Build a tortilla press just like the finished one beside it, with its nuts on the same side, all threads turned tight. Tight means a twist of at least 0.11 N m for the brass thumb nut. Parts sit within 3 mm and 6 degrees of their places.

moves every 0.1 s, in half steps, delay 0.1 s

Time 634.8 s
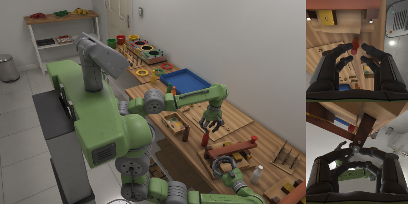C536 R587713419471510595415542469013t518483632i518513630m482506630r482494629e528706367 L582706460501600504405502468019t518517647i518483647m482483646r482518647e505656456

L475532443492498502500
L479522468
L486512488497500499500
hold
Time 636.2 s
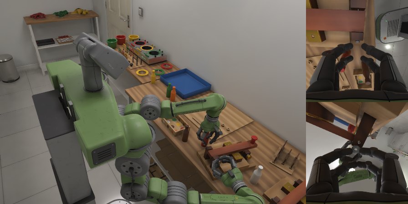C536 R587713420471510595415542469013t518484631i518513630m482506630r482494629e528706367 L578712452500600500406500467019t518517647i518483647m482483646r482518647e501661453

Le516544500
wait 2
Re503488501 L497514499
L497528499498500501500
Rt500506497i500494498 L497532499
L497526499
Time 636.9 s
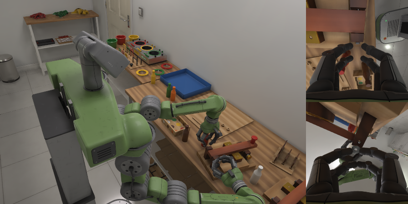C536 R587713420471510595415542469013t518484631i518513630m482506630r482494629e528705367 L578716451500600500406499467019t518517647i518483647m482483646r482518647e501663453

L499514498
L498506497
L498500497
L496498498
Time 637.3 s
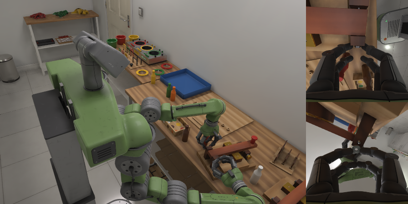C536 R587713420471510595415542469013t518485631i518514632m482506630r482494629e528705367 L579719451500600500406500467019t518517647i518483647m482483646r482518647e501664453

hold
Lt500497500i500503500m500502500r500497500
Lt500495500i500505500m500505500r500495500
Lt500495500i500505500r500495500
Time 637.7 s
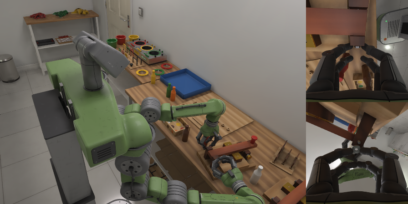C536 R587713420471510595415542469013t518485631i518514632m482506630r482494629e528705367 L579719451500600500406500467015t518515647i518484647m482484646r482515647e501664453

Lt500495500i500506500m500505500r500495500
Lt500500499i500500499m500505500r500495500
Lm500505500r500495500
Ri500492496 Lt500500499m500505500r500495500
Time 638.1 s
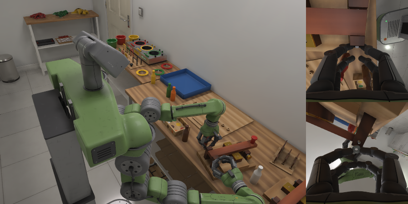C536 R587713420471510595415542469013t518485631i518514632m482506630r482494629e528705367 L578719451500600500406500467014t518515647i518485647m482490647r482510647e501664453

Lm500505500r500494500
Lt500494498i500510497m500509496r500490496
Lt500482491i500527487m500525485r500475484
Lt500478488i500532482m500530480r500470479
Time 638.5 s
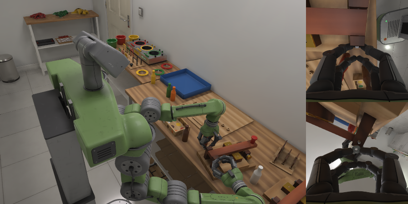C536 R587713420471510595415542469013t518485631i518514632m482506630r482494629e528705367 L579719451500600500406500467012t518514646i518486646m482494646r482506647e501664453

L497498499t500479489i500529484r500472481
L498504497t500482491i500523488m500527483r500474483
R498498501 L498504497t500483492i500525487m500528483r500473482
Li500526486m500528482r500472482
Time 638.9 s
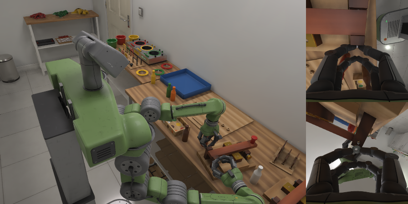C536 R587713420471510595415542469013t518485631i518514632m482506630r482494629e528705367 L579718450500600499406500467003t518509644i518490644m482495645r482504645e502663452

hold
hold
hold
R497508502497498499500e505486501
R495518503495496499500
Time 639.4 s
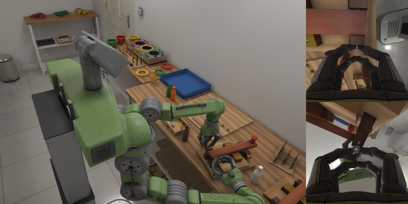C536 R587713420471510595415542469013t518485631i518514632m482506630r482494629e528704367 L579718450500600499406500467003t518509644i518490645m482495645r482504645e502663452

R496516505
R496510505
R497502507
R497500507
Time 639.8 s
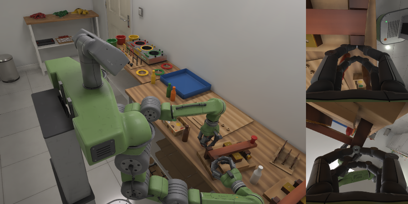C536 R586716421469512594416542467013t518485631i518514632m482506630r482494629e529703367 L579718450500600499406500467002t518509644i518490645m482495645r482504645e502663452

hold
R497500502
R497502502
R497502502 Li500527485m500529482
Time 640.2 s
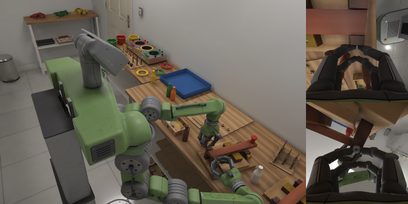C536 R586716421469512594416542467013t518485631i518514632m482506630r482494629e529704368 L579718450500600499406500467002t518509644i518490645m482495645r482504645e502663452

R496500505
R497498507
R495498508
R495498508
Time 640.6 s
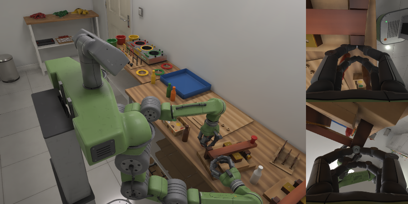C536 R586716422469512594416542467013t518485631i518514632m482506630r482494629e528704368 L579718450500600499406500467002t518509644i518490645m482495645r482504645e502663452

hold
hold
hold
hold
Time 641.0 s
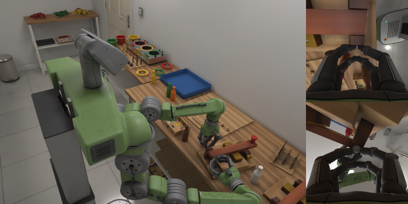C536 R585716423469512594416542467013t518485631i518514632m482506630r482494629e528704368 L579718450500600499406500467002t518509644i518490645m482495645r482504645e502663452

hold
hold
R497498502
R498498504t500503499i499494497m500497499r500503499
Rt500501500i500498499m500499500r500501500
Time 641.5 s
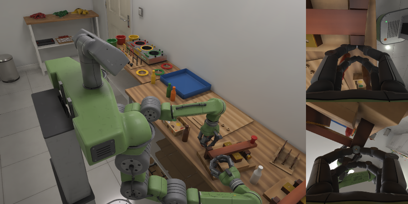C536 R585716423469512594416542467013t518484631i518514632m482506630r482494629e528704368 L579718450500600499406500467002t518509644i518490645m482495645r482504645e502663452

Rt500499500i500501500m500501500r500499500
Ri500502500
Rt500498499i500503500m500502499r500498499
Rt500496500i500504500m500506500r500494500
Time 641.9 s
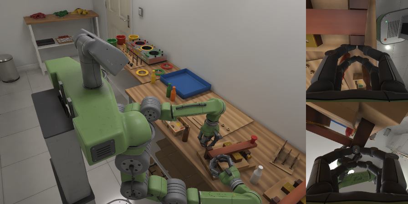C536 R585716424469512594416542467016t518483631i518515632m482507630r482492630e528704368 L579718450500600499406500467002t518509644i518490645m482495645r482504645e502663452

Rt500492499i500509499m500514500r500487500
Rm500514501r500487501
Rt500497500r500490501
Ri500502500
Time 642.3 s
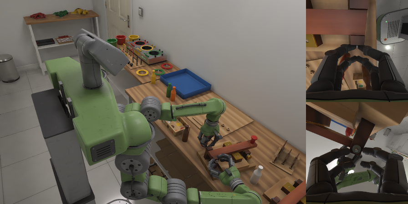C536 R585716424469512594416542467031t518476631i518523631m482521630r482479630e528704368 L579718450500600499406500467002t518509644i518490645m482495645r482504645e502663452

Rt500501500m500502500
hold
R499498498 Li499527484
R502498485
R508496470
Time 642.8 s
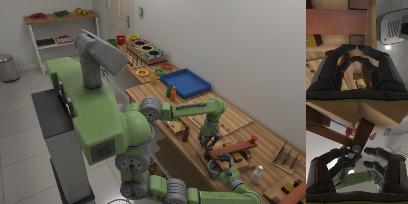C536 R586716422469513594416542467031t518477631i518523631m482523631r482477631e528704368 L579718450500600499406500467002t518509644i518490645m482495645r482504645e502663452

R510486466 Li499528483m500529481r500471481
R507480473 Lt500483492i499529482m500530480r500470480
R502484485
Lt500481491i499531481m500532479r500468478
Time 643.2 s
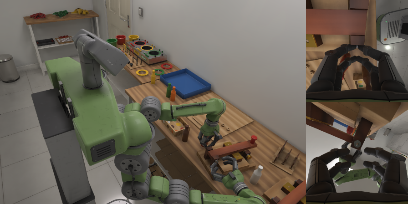C536 R588714417469512594415542467031t518477631i518523631m482523631r482477631e530702366 L579718450500600499406500467002t518509644i518490645m482495645r482504645e502663452

Lt500481490i499532480m500533478r500467477
R498498501 Lt500480489i499533478m500534476r500467476
Lt500479488i499534477m500535475r500466475
Li499535476m500535474r500465474
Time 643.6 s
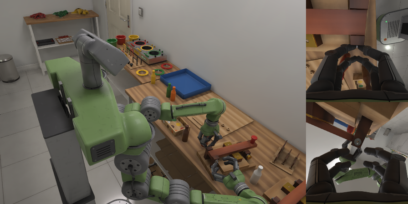C536 R588713416469512594416542467031t518477631i518523631m482523630r482477631e530702366 L579718450500600499406500467002t518508644i518490645m482495645r482504645e502663452

Lt500478488i499536475m500536473r500464473
Lt500478487i499537474m500537472r500463472
Lt500483491i499530482m500530481r500470480
Lt500494498i500511496m500511495r500489495
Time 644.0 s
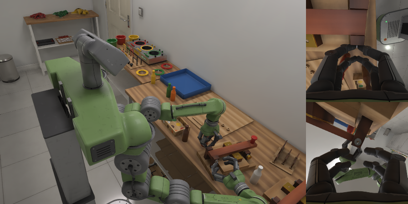C536 R588713416469512594416542467031t518477631i518523631m482523630r482477631e530702366 L579718450500600499406500467002t518508644i518490645m482495645r482504645e502663452

Lt500501500i500499500m500499500r500501500
Lt500501500m500499500r500501500
Lt500501500i500498500m500499500r500501500
Lt500502500i500498500m500499500r500501500
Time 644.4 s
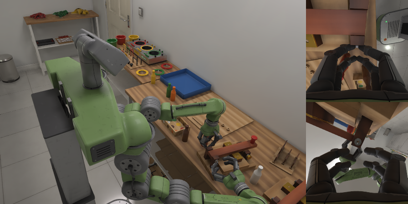C536 R588713416469512594416542467031t518477631i518523631m482523630r482477631e530702366 L579718450500600499406500467006t518510644i518488645m482493646r482507646e502663452

Lt500504500i500496500m500497499r500503499
hold
Lt500503500i500497500
Lm500499500r500501500
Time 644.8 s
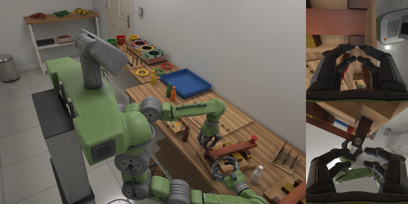C536 R588713416469512594415542467031t518477631i518523631m482523630r482477631e530702366 L579719450500600499406499467013t518514644i518485645m482490645r482509645e502663452

hold
Lt500499500
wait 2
Rt500498502i500502502m500502502r500498502 Li500501500
Rt500488511i500512511m500513511r500487511
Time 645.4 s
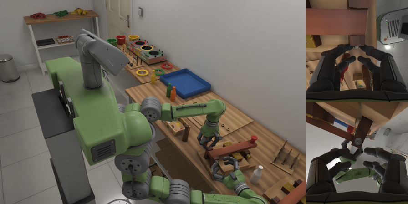C536 R588713416469512594416542467031t518477631i518523631m482523631r482477631e530702366 L579719450500600500406500467015t518514644i518484645m482490645r482510645e501663452

Rt500470517i500531517m500531517r500469517
Rt500461514i500538514m500539514r500461514 Li500501500
Rt500466506i500533506m500534506r500466506
Rt500477499i500523499m500523499r500477499 Li500501500
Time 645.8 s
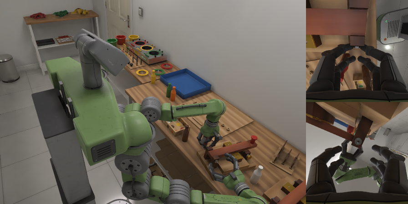C536 R588713416469512594416542467100t518442648i518558648m482557648r482443648e530702366 L579719450500600500406500467014t518514644i518484645m482490645r482510645e502663452

hold
Rm500505499r500495499 Li500501500
hold
R495486508496500505500t501509500i500495500m500494500r500506500 L497488502
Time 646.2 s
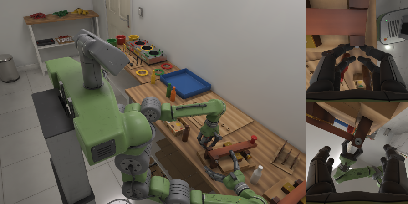C536 R588713416469512594416542467126t518426647i518574647m482574646r482426647e530702366 L579719450500600500406500467014t518514644i518484645m482490645r482510645e502663452

R491466520486502515500t501513500i500489500m500488500r500512500 L494466506t500499500i500501500e505494501
R487454536475506529500t500512500i500489500m500488500r500511500e497486507 L492444518502498499500e504490507
R482456552465510542500t500508499i500490499m500489499r500511499e487484522 L489432537t500500501i500500501m500495501r500505501e505490513
R479462562457514549500t500506500i500489500m500489500r500511500e489480525 L486428562503496498500t500502501i500499501m500494501r500507501e507494524
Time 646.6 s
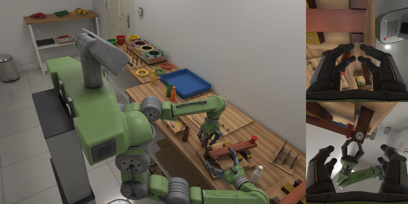C536 R586706423469522593408518465106t518440647i518561647m482560647r482439647e528699369 L578709454500600500406500466012t518514644i518485645m482489645r482510645e502661454

R480468563455518550500i500489500m500488500r500511500e495488515 L483432592507492496500t500503502i500498501m500494501e500490535
R481476565455522550500t500505500i500488500m500488500r500512500e499498514 L477442614510490494500m500496501r500504501e491486543
R481478565457524549500t500506500i500489500m500488500r500512500e500498516 L472452621510490494500e484488547
R480478563459526548500t500508500i500489500m500488500r500512500 L463460622510490494500t500501500i500499500
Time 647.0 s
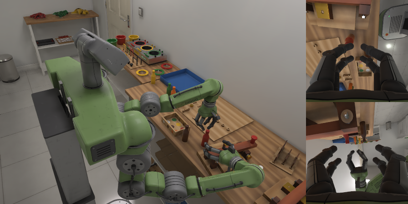C536 R582701437471541586405473481085t519447647i518548647m482546647r482454647e526697375 L574696476504600506408506461017t518517646i518484646m482483646r482517647e499660463

R480480563458530546500t500508500i500488500m500488500r500512500 L456464622510490494500r500501500
R478484564458532546500t500509500i500488500m500488500r500512500 L449468621512488493500
R477484563458536543500t500509500i500488500m500488500r500512500 L443472620512488493500
R480486563459538541500t500509500i500488500m500495500r500506500 L437478617510490494500
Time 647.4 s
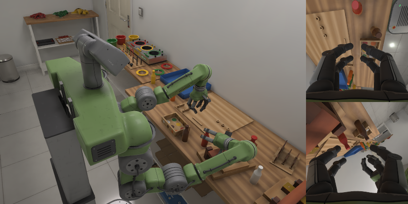C536 R579699449473556579417445511064t519456647i518536647m482534647r482466647e526691382 L566690499508599513412513455018t518517646i518483646m482483647r482517647e492660472

R480488563458540539500t500511500i500495500m500495500r500505500 L432478613510490494500
R480490563460542538500t500512500i500495500m500496500r500504500 L426482610511488491500
R480488563460546535500t500502500m500498500r500502500 L419482606511488491500
R480488563461548532500t500512497i500479494m500479494r500521494 L413484601511488491500
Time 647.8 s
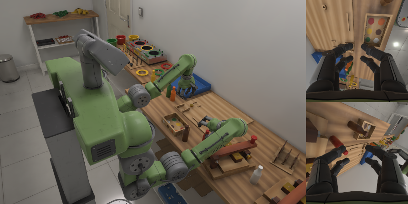C536 R575697462476571566445434551042t519469647i518527647m482527647r482472647e526683391 L551686524513597521417522449018t518517646i518483646m482483647r482517647e482664480

R480490563463550531500t500503500i500499500m500499500r500501500 L408486596511488491500
R480492563464552529500t500511497i500488496m500488496r500513496e498442548 L404490592511488491500e456536531
R481494562463554527500t500499501i500509502m500509502r500491502e498440552 L398492586511488491500e456540531
R480494561465556523500t500499501 L394496580511488491500
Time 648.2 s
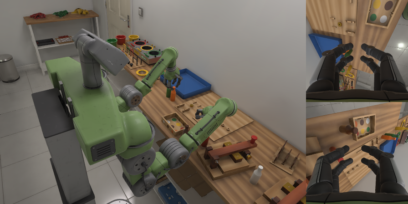C536 R571695478482585550490448585024t519477645i518517644m482517644r482483644e526671401 L529683547518593531424533444018t518517646i518483646m482483647r482517647e471671486

R479496562466558520500e504458561 L390498573510488489500
R480496563466558518500m500504501e505464567 L393502563508490490500e469518511
R481498562467560515500 L401508552508490493500
R481500562468562512500 L422512537508492493500
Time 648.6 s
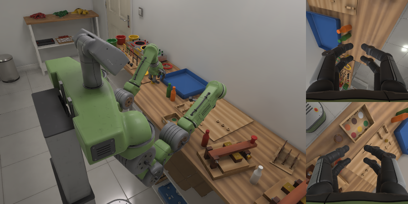C536 R567695490486593535529470591035t519474647i518525646m482525646r482474646e527662415 L509683561522590537431541441018t518517646i518483646m482483647r482517647e459677489

R480502561468562510500 L450516521e477534504
R482504560471562506500 L475514508502498499500
R483510561472562503500 L491506501
R485514553478554502500 L498500497
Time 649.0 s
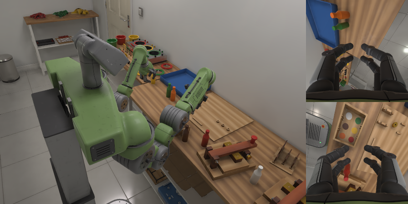C536 R564697503492598517568493573035t519474647i518525646m482525646r482474646e527649431 L499687566523588540434545440018t518517646i518483646m482483647r482517647e456682490

R489518537486540499500
R492516518492524498500
hold
hold
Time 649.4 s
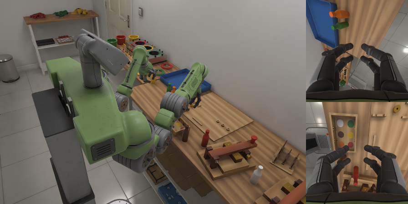C536 R561700510495600507585500553035t519474647i518525646m482525646r482474646e526644438 L499687566523589540434545440018t518517646i518483646m482483647r482517647e456682490

R500498496502500499500
hold
hold
hold
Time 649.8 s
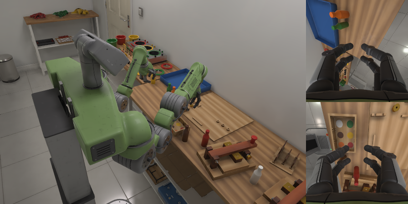C536 R562700510496600508585500553035t519474647i518525646m482525646r482474646e526645438 L499687565523589540434545440018t518517646i518483646m482483647r482517647e456682490

R501502495 L501498495
hold
R500500493
hold
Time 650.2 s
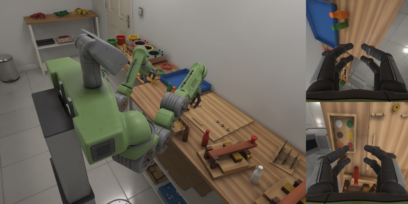C536 R562701510496600508585500553035t519474647i518525646m482525646r482474646e526645438 L499687565523589540434545440018t518517646i518483646m482483647r482517647e456682489

hold
hold
R498498497 B505504500
B514510500
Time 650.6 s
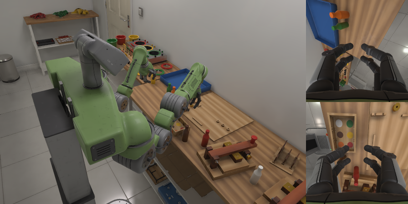C536 R562700510496600508585500553035t519474647i518525646m482525646r482474646e527645439 L499686565523589540434545440018t518517646i518483646m482483647r482517647e456682490

B526518500
B535525500
B543531500
B547534501
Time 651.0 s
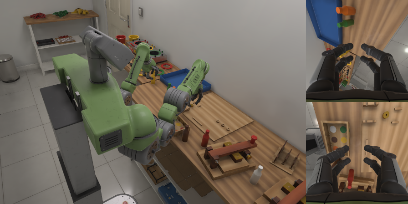C536 R570701529495600508585500553035t519474647i518525646m482525646r482474646e533645454 L508687584523589540434545440018t518517646i518483646m482483647r482517647e463682506

B548535501
B546534500
L494492490502500499500 B541530500
L497492490 B533525500
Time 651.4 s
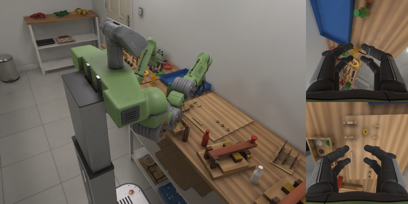C536 R578701550495600507584500553035t519474647i518525646m482525646r482474646e542645477 L515687605523589540434544440018t518517646i518483646m482483647r482517647e471682528

B524518500
B514510500
hold
hold
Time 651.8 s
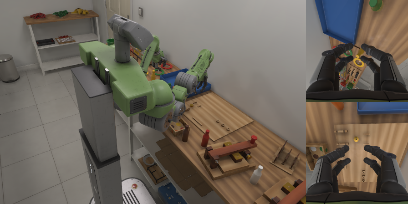C536 R581701558495600507584500554035t519474647i518525646m482525646r482474646e545645485 L518687613523589540434545440018t518517646i518483646m482483647r482517647e475682536

hold
hold
hold
hold
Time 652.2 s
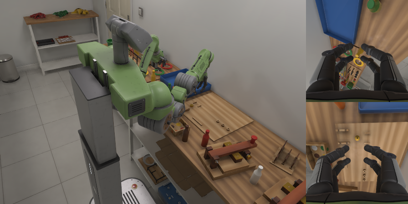C536 R580700557496600508584500553035t519474647i518525646m482525646r482474646e545645485 L518686612523588541434545440018t518517646i518483646m482483647r482517647e475682536

hold
hold
hold
hold
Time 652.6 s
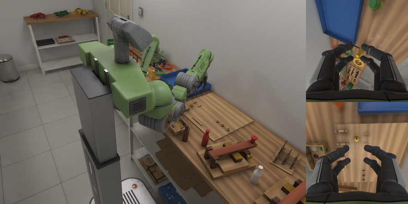C536 R581700557496600508584500554035t519474647i518525646m482525646r482474646e545645485 L518687612523588541434545440018t518517646i518483646m482483647r482517647e475682536

R498520497
R497546499
R497574499
R497586499
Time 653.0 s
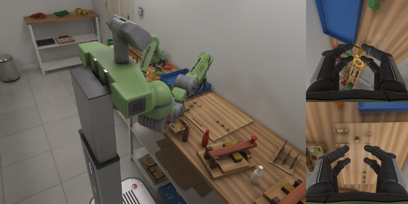C536 R580710557495600507584500554035t519474647i518525646m482525646r482474646e545651485 L518687612523588540434545440018t518517646i518483646m482483647r482517647e475682536

R498590497
R497580495
R495560496
R496538498
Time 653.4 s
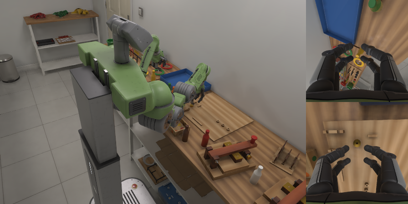C536 R580728557495600507584500554035t519474647i518525646m482525646r482474646e545661485 L518687612523588541434545440018t518517646i518483646m482483647r482517647e475682536

R499518498
hold
R500498496
hold
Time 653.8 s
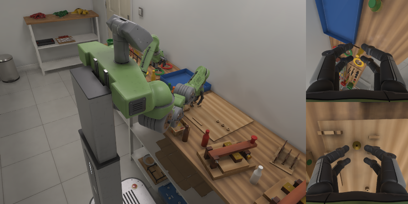C536 R580729558495600508584500554035t519474647i518525646m482525646r482474646e545662485 L518687612523588541434545440018t518517646i518483646m482483647r482517647e475682536

hold
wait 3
R498496497
hold
hold
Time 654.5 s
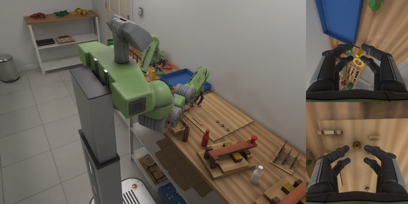C536 R580729558496600508584500553035t519474647i518525646m482525646r482474646e545662485 L518687612523588541434545440018t518517646i518483646m482483647r482517647e475682536

hold
R500514496
R501532495
R500536493
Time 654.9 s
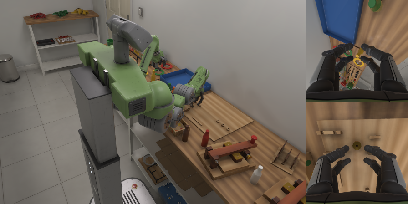C536 R580734557495600507584500553035t519474647i518525646m482525646r482474646e545664485 L518687612523588541434545440018t518517646i518483646m482483647r482517647e475682536

R500526496
R498512497
R498500497500500500500
hold
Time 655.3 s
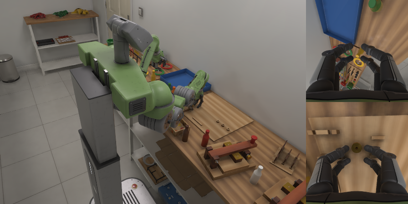C536 R580736557495600507584500554035t519474647i518525646m482526646r482474646e545665485 L518687612523588541434545440018t518517646i518483646m482483647r482517647e475682536

Rt500503500i500498500m500498500r500502500
Rt500509500i500492500m500492500r500508500
Rt500503500i500498500m500498500r500502500
Rt500505498i500493498m500493498r500507498
